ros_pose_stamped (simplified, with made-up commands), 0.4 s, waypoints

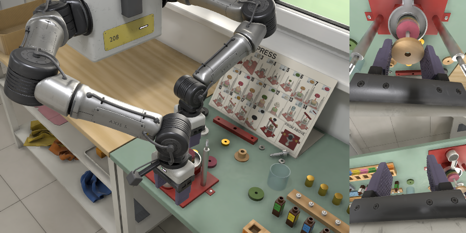R 601 -281 248, 0 0 -100, -100 0 0, 60. L 428 -51 166, 0 0 -100, -98 17 0, 50. Base. Camera 1067 -728 994, -56 54 -63, 68 73 2
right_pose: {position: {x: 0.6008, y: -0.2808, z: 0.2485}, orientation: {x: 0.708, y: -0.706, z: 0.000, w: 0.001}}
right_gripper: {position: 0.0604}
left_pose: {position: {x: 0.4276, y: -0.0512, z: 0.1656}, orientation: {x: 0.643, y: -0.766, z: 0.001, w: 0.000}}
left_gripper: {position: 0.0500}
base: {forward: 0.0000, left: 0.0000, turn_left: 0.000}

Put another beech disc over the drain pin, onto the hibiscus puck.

right_pose: {position: {x: 0.6011, y: -0.2806, z: 0.2483}, orientation: {x: 0.708, y: -0.707, z: 0.000, w: 0.001}}
left_pose: {position: {x: 0.4273, y: -0.0507, z: 0.1592}, orientation: {x: 0.643, y: -0.766, z: 0.002, w: 0.000}}
left_gripper: {position: 0.0400}
base: {forward: -0.0001, left: 0.0000, turn_left: 0.000}
